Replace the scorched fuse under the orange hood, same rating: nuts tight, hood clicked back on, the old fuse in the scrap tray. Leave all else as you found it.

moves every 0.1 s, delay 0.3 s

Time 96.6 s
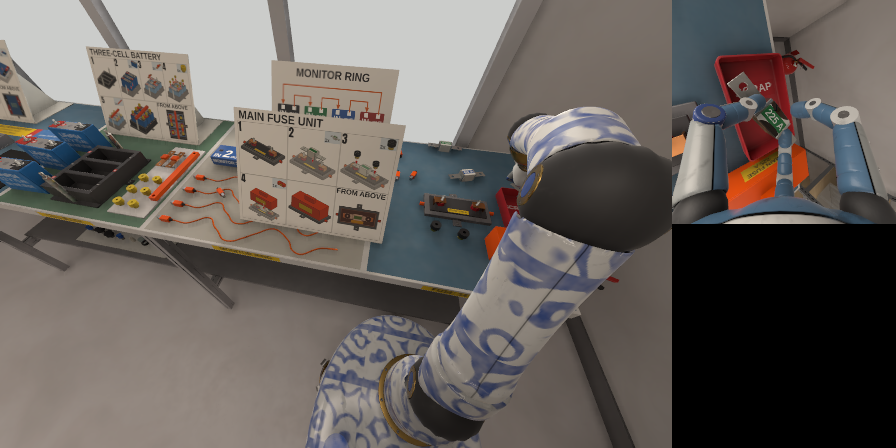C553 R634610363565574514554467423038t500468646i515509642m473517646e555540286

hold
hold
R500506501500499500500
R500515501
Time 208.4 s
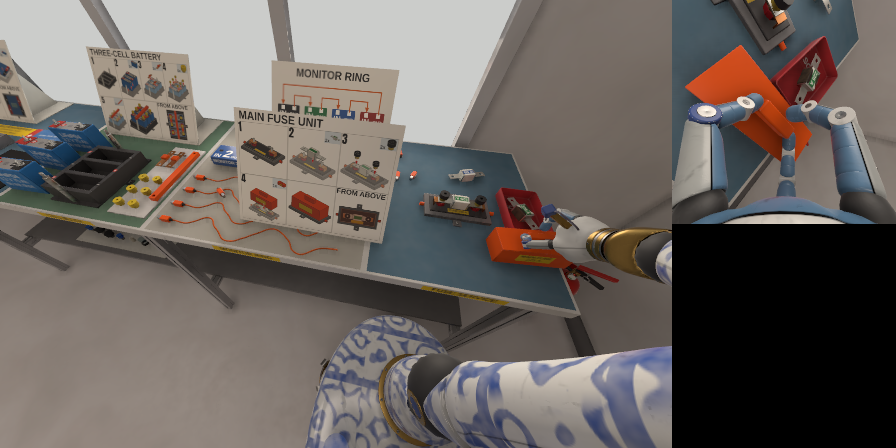C553 R622614332514571569592465517039t500465646i509505638m472525646e554533246

R500475501
R498463502m518472489
R496458506
R486465518
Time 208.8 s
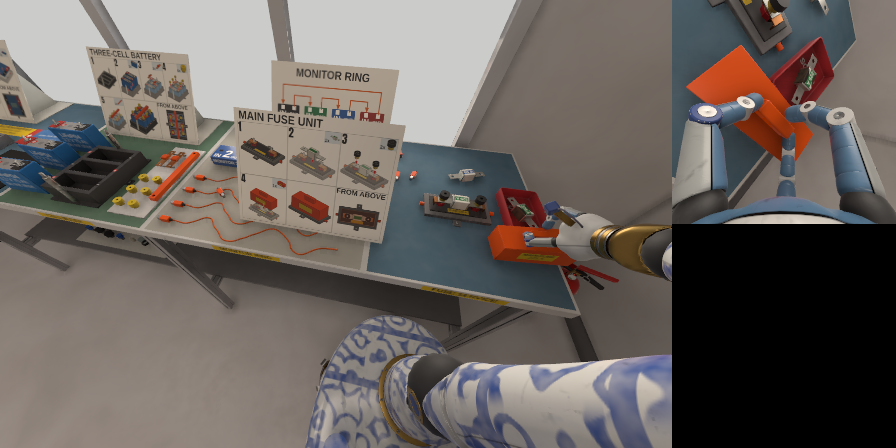C553 R623610332515571569592465517039t500465646i509505638m472524646e554533245

R476479531
R471490538
R469496539501499500500t500521493m517472490
R468499539
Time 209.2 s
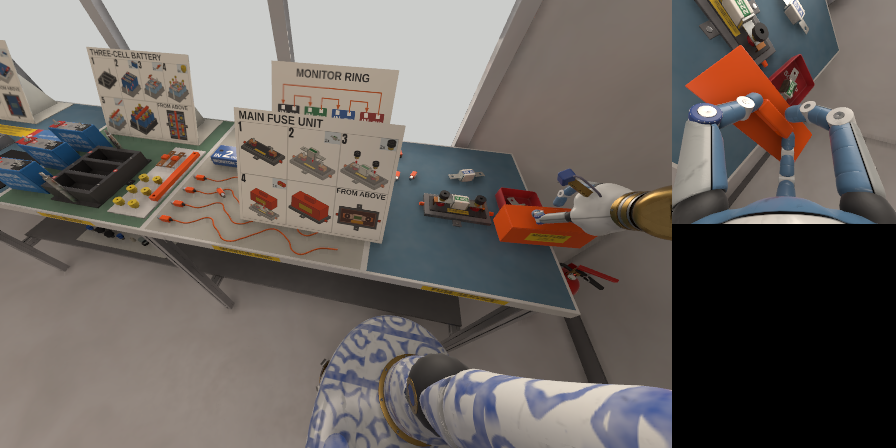C553 R618595337515571569592465517039t500465646i509505638m471523646e551533240

R468499539
R468499539
R469500538
R474508531
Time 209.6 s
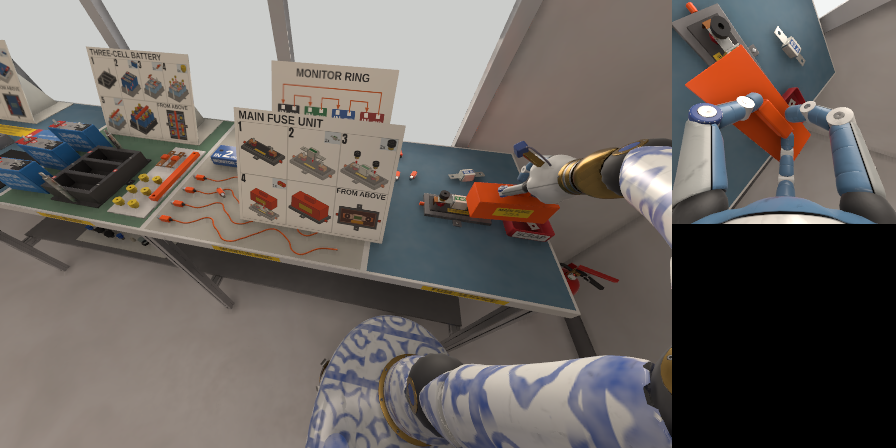C553 R604594354514571569592465517040t500465646i509505638m470523646e549532245

R480517523
R490519512m518472489
R497517503
R500509499
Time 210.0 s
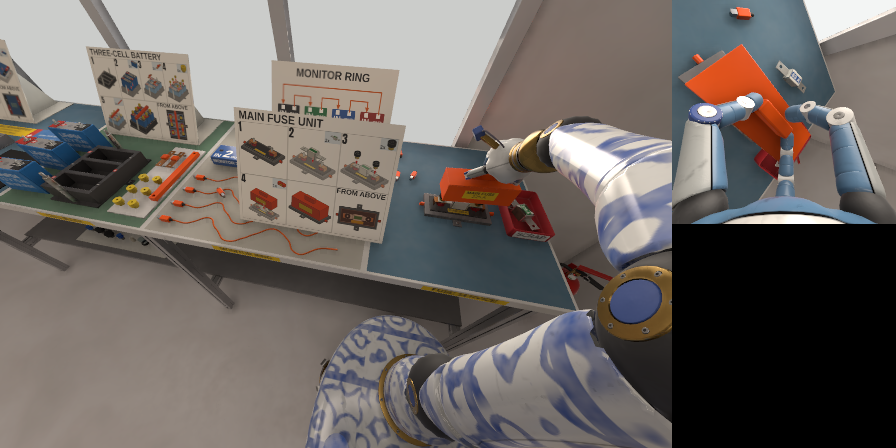C553 R592596369514571569592465517040t500465646i509505638m470523646e547532254

R500503499m517471489
hold
hold
R500506499501501502500
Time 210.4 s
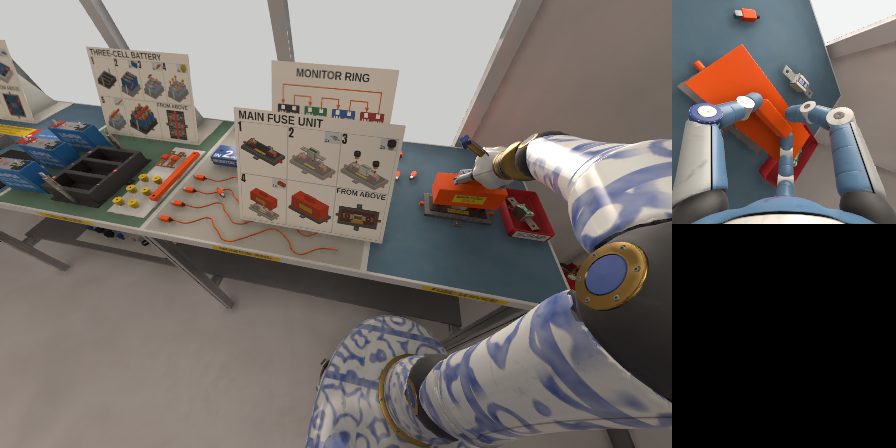C553 R590602371514571569592465517040t500464646i509505638m469522646e547532259

R501512497501503503500
R501513497
R500511499
R500509500
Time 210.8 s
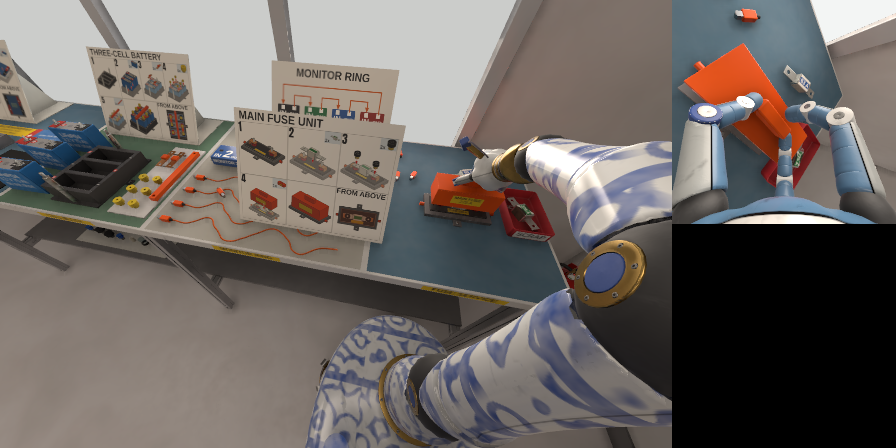C553 R590604371513570570593467516041t500464646i509505638m467521647e547532259

R500507500
R500506499
R500506499
R500506500
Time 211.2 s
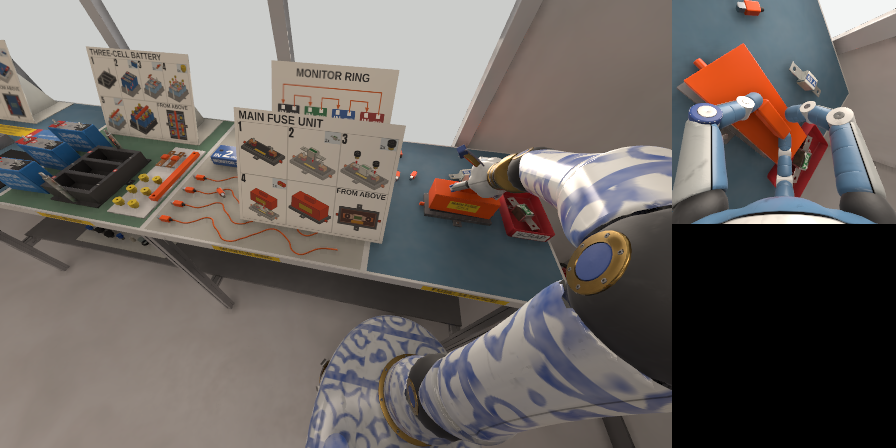C553 R590609370514571569593467514041t500464646i509505638m467521647e547532261

R500505500500500501500
R500506499
R500507499
R500509499
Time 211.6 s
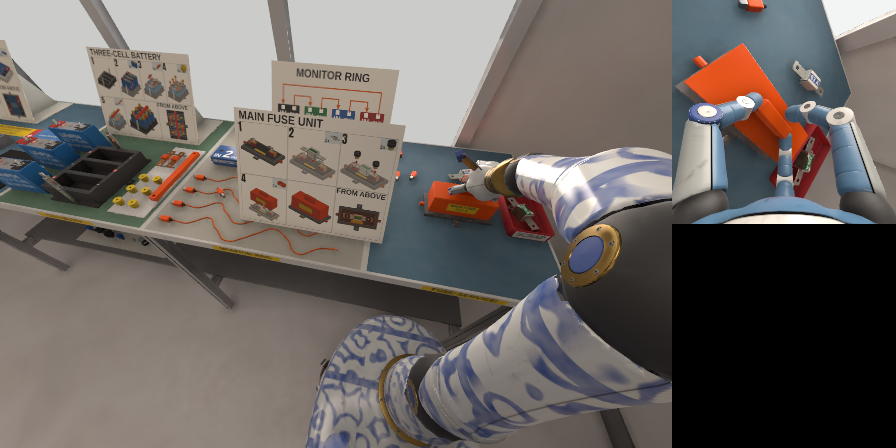C553 R590611371514570570593467515040t500464646i509505638m468521647e547533262

R501510500
R501510500m525481489
hold
hold
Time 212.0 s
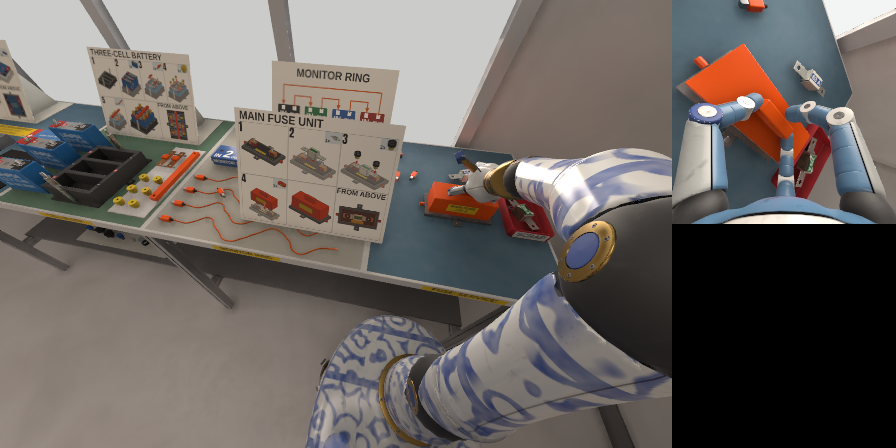C553 R590612371513570570594468514039t500465646i509505638m470523646e547533263

hold
hold
R502503500
R502500500
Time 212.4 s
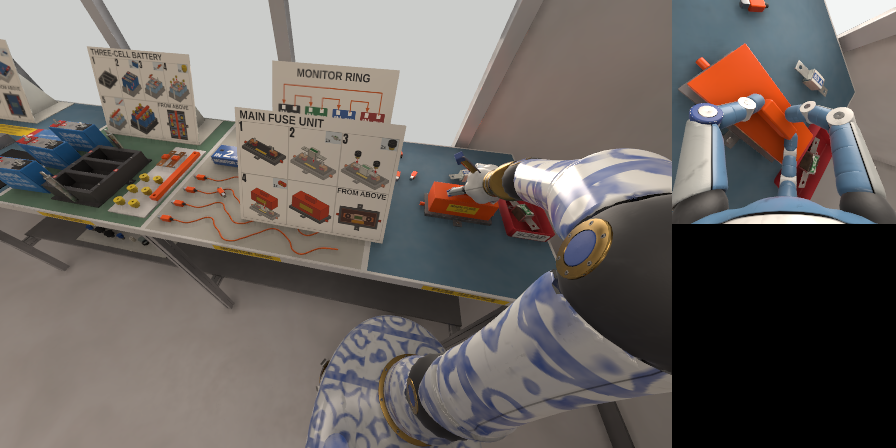C553 R590613371513570570594469513038t500467645i509505638m474526645e547533263

R502497501
R502496501
R502495500
R501495500
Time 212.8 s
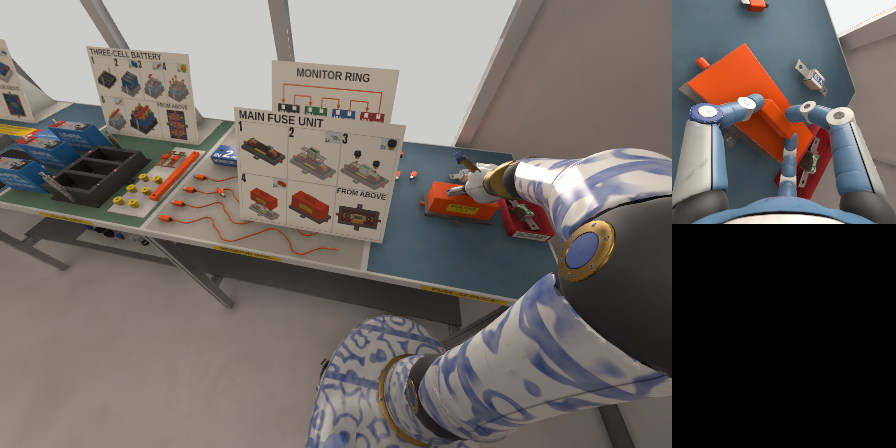C553 R590613370513571570594469513038t500466646i509505638m473526645e547533263

Rm523481490
hold
hold
R500499500500500500500
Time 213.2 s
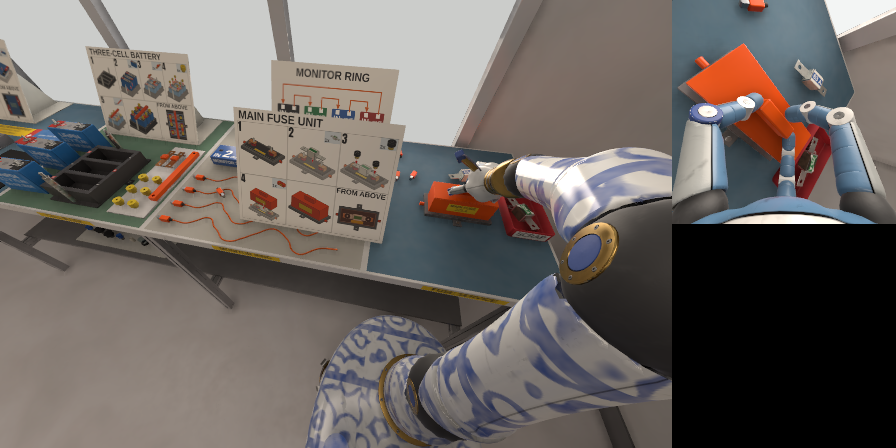C553 R590612370513571569594469514039t500465646i509505638m471524646e547533262

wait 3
R500499500500500500500m524481490
hold
hold
R500499500
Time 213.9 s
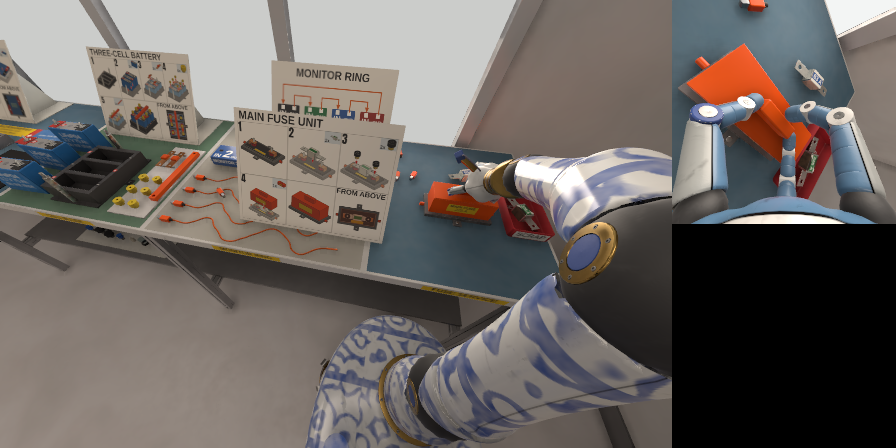C553 R590612370513571569594469514039t500465646i509505638m472525645e547533262

Rt500514495m517486494
R501497500500499499500t500504499m505496499
R501496501501498498500t500499500m499500500
Rt500499500i501501500m499501500
R501498500t500499500i502501501m499501500
Rt500499500i503502501m499501500
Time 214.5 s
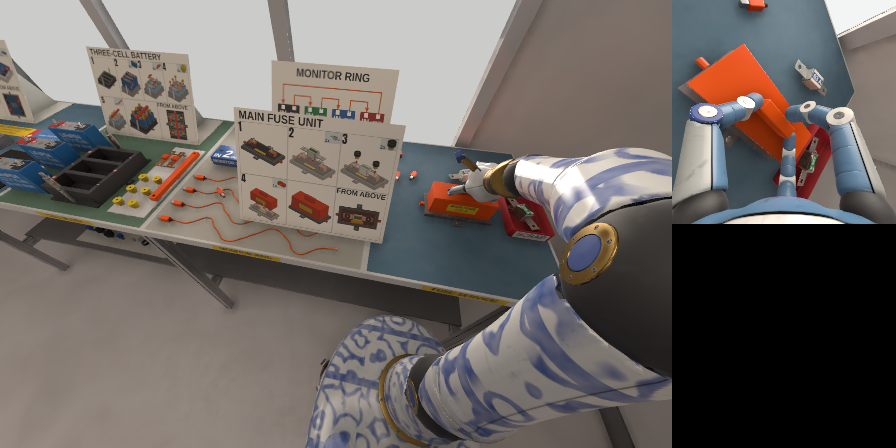C553 R590612370514571569594469514040t500464647i509505638m471525646e547533262

Rt500495500i510506503m494502500
Rt500488499i524514506m488502500
R500498499t500483499i530517506m483503500
R499487499t500489500i526515505m486501501
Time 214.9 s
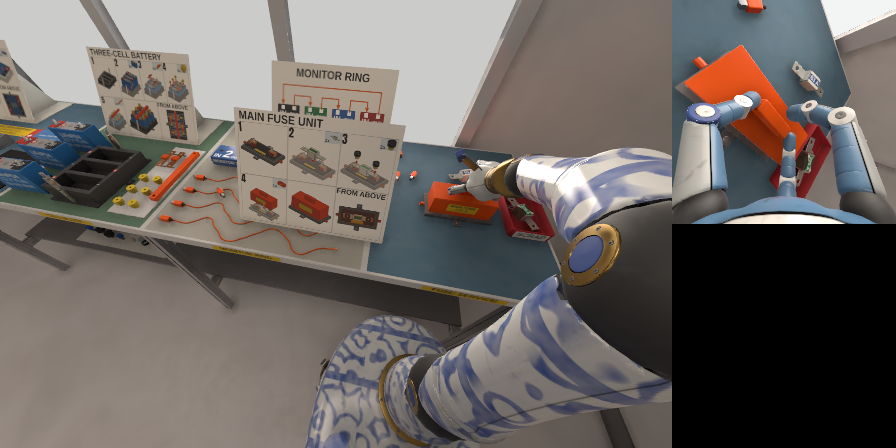C553 R590611371514570570593468514045t500461647i511506639m470526646e547533262

R499474498t500496500i516509502m493500500
R497463491m499498500
R495457484i504502500
R495459479
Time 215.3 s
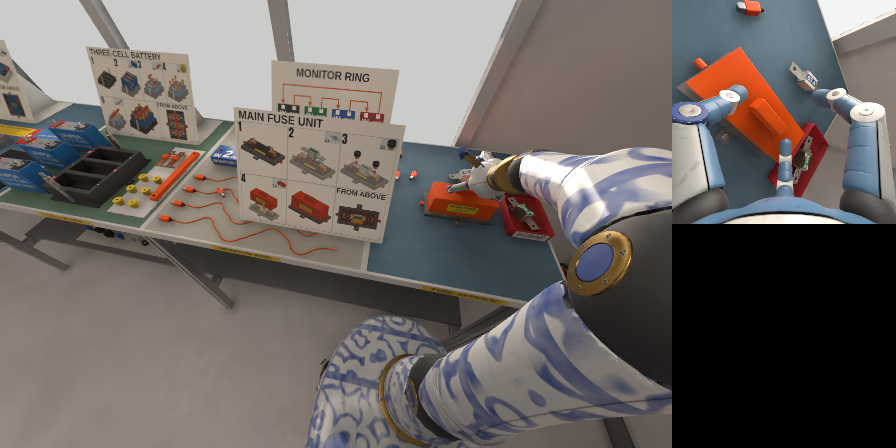C553 R590607370514570570593468514087t500446646i540523646m454529647e547532260

R495465478
R495474483
R496483489
R499492495
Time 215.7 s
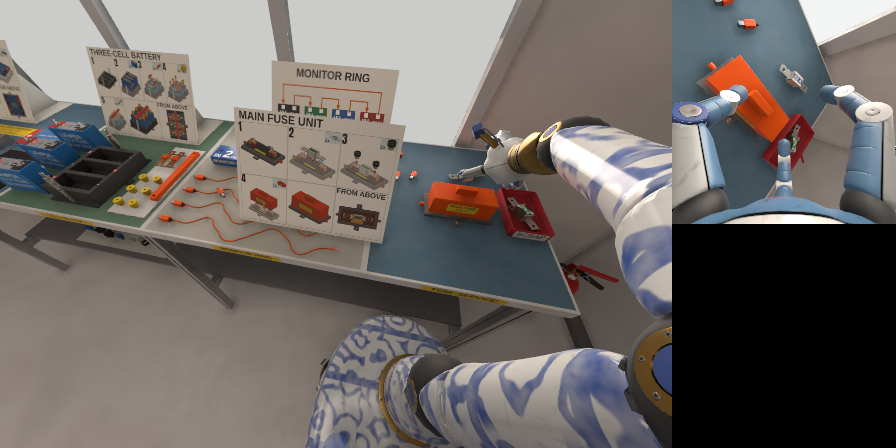C553 R588590363514570570593467514090t500447646i545526646m454527646e547532247

hold
R500500500
hold
hold
